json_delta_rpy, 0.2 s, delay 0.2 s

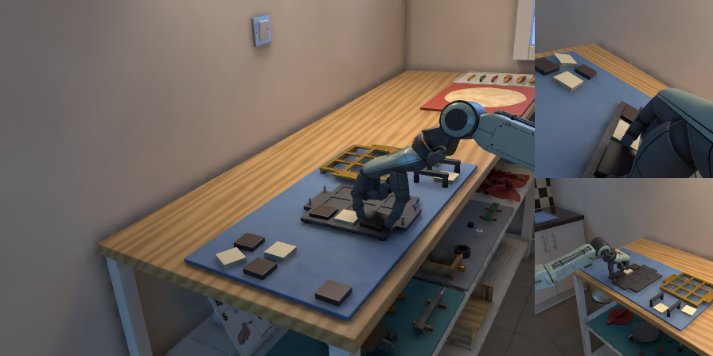R 533 15 49, 13 17 -98, 99 5 14, 27, tips 20 24 148, 20 87 150, 8 53 78, -13 50 70. Camera 101 884 559, 58 -71 -39, -79 -60 -9

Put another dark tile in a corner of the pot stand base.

{"arm": {"position": {"x": -2.1, "y": 1.8, "z": 0.8}, "grip": 0.10}}
